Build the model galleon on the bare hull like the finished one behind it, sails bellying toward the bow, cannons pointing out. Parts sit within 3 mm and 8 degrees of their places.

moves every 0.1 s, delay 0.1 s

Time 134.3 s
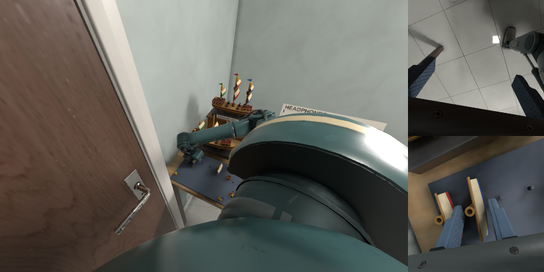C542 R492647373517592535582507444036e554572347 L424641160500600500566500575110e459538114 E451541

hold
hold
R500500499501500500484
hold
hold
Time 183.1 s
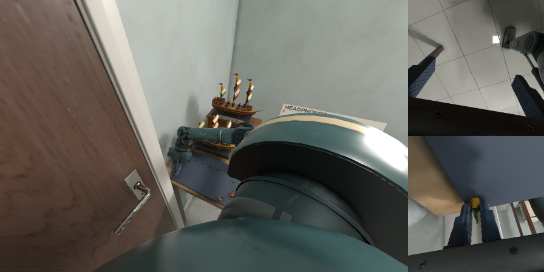C542 R465651351473582450588501453013e542584343 L424641160500600500566500575110e459537114 E451541

R515481491500499500500
R528484482500497500500
R538488476500496500500
R541493474499497500500
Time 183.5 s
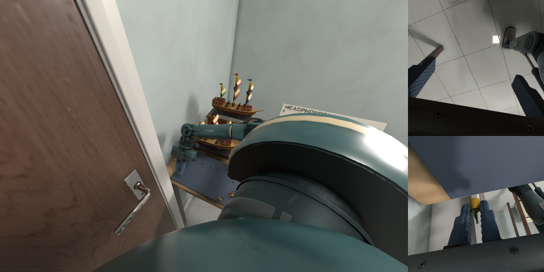C542 R474644346474583450590501456013e552579344 L424641160500600500566500575110e459537114 E451541

R529501481499498500500
R516507489
R506507496
hold
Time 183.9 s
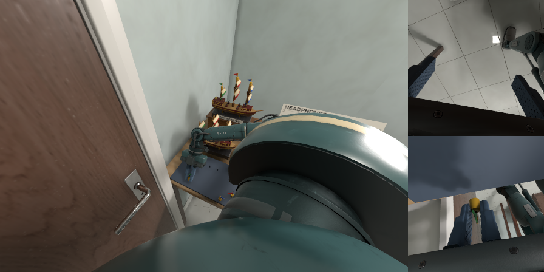C542 R485645338475582449591501458013e565574342 L424641160500600500566500575110e459537114 E451541

hold
hold
R500501500
R500502500
R500504500
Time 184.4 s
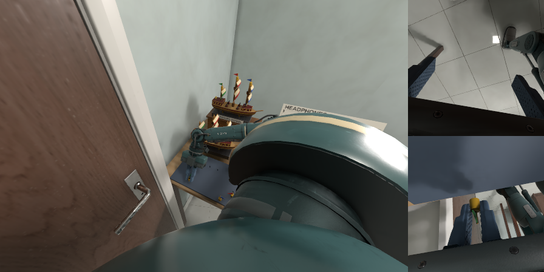C542 R485645338476582449591501458013e565574342 L424641160500600500566500575110e459537114 E451541

R500505500
R500506500
R500506501
R500506501
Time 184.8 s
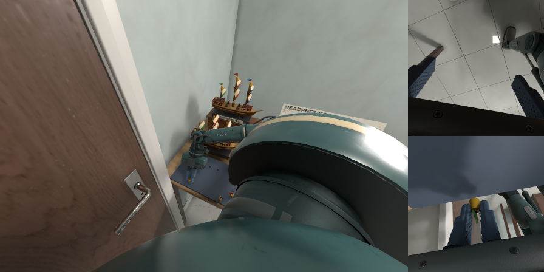C542 R485648338476582449591501458013e564575342 L424641160500600500566500575110e459537114 E451541

R500505500
R500505499
R500506500
R500506500
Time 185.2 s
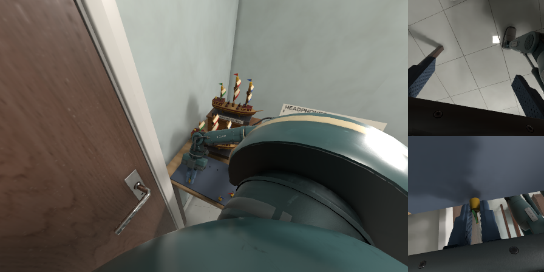C542 R485650338476582449591501458013e563577341 L424641160500600500566500575110e459537114 E451541

R500505500
R500504500
hold
hold
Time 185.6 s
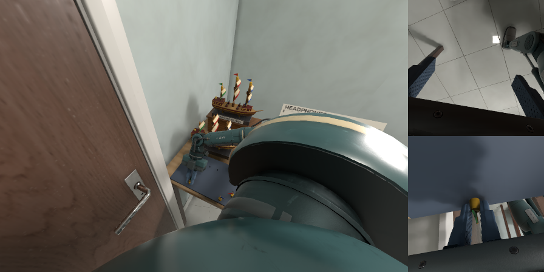C542 R485652339475582449591501458013e563578341 L424641161500600500566500575110e458537114 E451541

R500500500
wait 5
R500500500500500500510
R500500500500500500508
hold
hold
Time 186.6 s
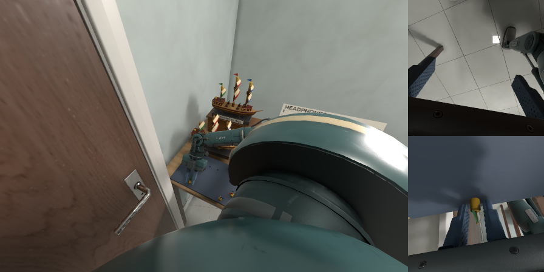C542 R485652338476582449591501458022e563578341 L424641160500600500566500575110e459537114 E451541

R500496500
R501489500
R500483500501499500500
R499480498502498499500
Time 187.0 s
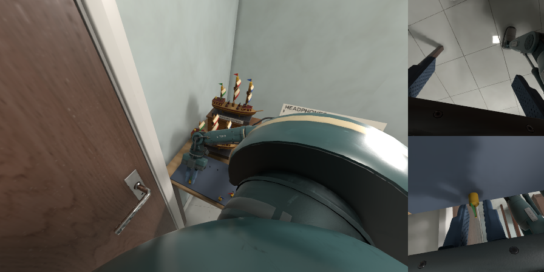C542 R485649338476582449591501458021e564576341 L424641160500600500566500575110e459537114 E451541

R499483499508495497500
R501493501516490494500
R502500502520488493500
R502501502522487493500
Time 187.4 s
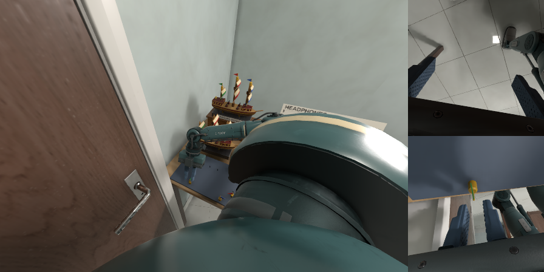C542 R485643338486591462595501469021e564573343 L424641160500600500566500575110e459537114 E451541

R501500503521488495505
R500500503517490497500
R500500503514492497500
R500500502514492498500
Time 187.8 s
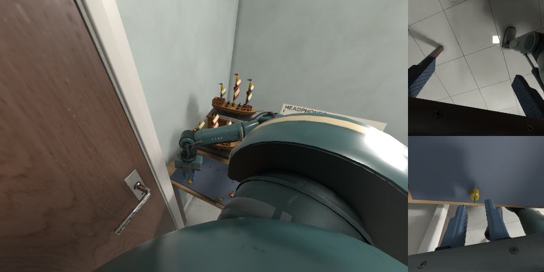C542 R486643340497599489599501485026e561573344 L424641160500600500566500575110e459537114 E451541

R500499501511494499500
hold
R500500500501499500500
hold
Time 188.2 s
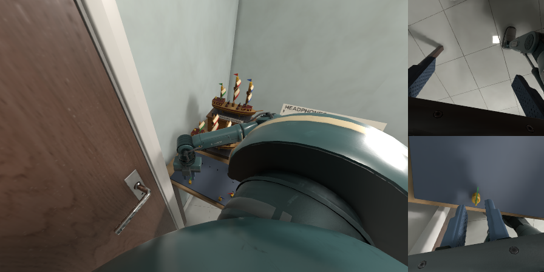C542 R486643340499600501600501492026e559573345 L424641160500600500566500575110e459537114 E451541

hold
R500510500
R500519500
R500521500
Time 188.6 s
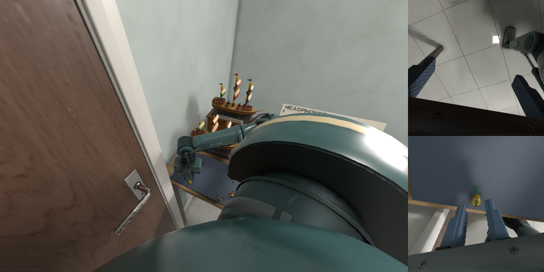C542 R486646340499600501600501492026e559574344 L424641160500600500566500575110e459537114 E451541

R500517500
R500512499
R500507500
R500503500
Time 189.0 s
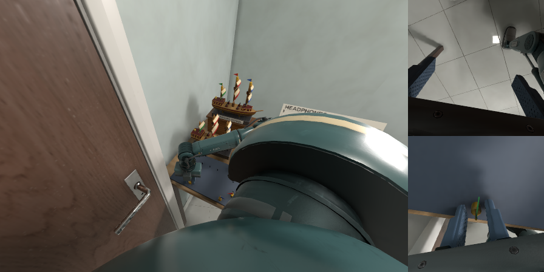C542 R486653340499600501600501492026e558577343 L424641160500600500566500575110e459537114 E451541

R500501500
hold
R500500500500501500484
hold
hold
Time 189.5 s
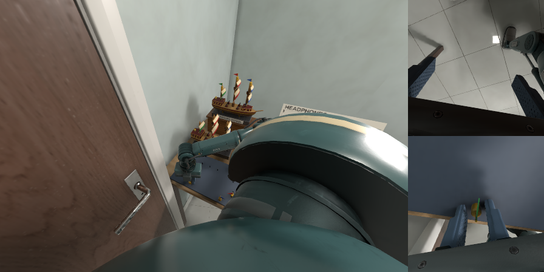C542 R486653340499600501600501492025e558577343 L424641160500600500566500575110e459537114 E451541

hold
hold
hold
R500492500500500500497
R501484501500502500497
